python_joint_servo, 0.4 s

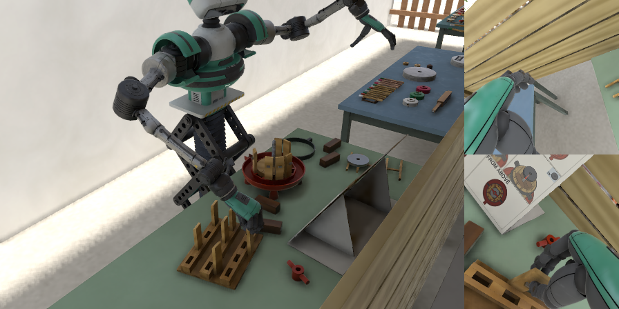R joints 83 76 -109 85 103 -23 -18, 510 -428 871, 3 2 -100, 95 30 4, 9, tips 15 32 124, 24 56 126, 6 55 126, -10 41 66, -21 39 60. L joints 55 75 -22 101 64 -92 33, 485 457 1193, -1 0 -100, -94 -34 1, 96, tips 15 32 111, 21 -125 111, 4 -125 113, -12 -126 108, -30 -122 88. Torso joints 326. Base. Camera 1064 -1177 1695, -54 66 -52, 78 62 -3
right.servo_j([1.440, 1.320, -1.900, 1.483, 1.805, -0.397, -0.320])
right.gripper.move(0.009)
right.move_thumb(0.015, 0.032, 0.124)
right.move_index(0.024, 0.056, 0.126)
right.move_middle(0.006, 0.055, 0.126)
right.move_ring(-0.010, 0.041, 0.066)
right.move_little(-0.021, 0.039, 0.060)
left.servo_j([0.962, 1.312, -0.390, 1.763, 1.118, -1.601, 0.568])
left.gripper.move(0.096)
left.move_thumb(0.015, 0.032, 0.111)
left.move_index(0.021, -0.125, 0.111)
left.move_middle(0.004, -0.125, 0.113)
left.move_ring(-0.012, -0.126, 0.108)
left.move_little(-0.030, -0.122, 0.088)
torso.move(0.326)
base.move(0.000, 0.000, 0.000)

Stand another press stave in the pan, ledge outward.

right.servo_j([1.463, 1.340, -1.893, 1.508, 1.776, -0.425, -0.293])
right.gripper.move(0.000)
right.move_thumb(0.018, 0.061, 0.113)
right.move_index(0.021, 0.041, 0.120)
right.move_middle(0.005, 0.045, 0.120)
right.move_ring(-0.010, 0.041, 0.061)
right.move_little(-0.021, 0.039, 0.056)
left.servo_j([0.961, 1.314, -0.389, 1.764, 1.120, -1.600, 0.568])
left.move_index(0.021, -0.125, 0.112)
left.move_middle(0.004, -0.125, 0.112)
left.move_ring(-0.012, -0.127, 0.109)
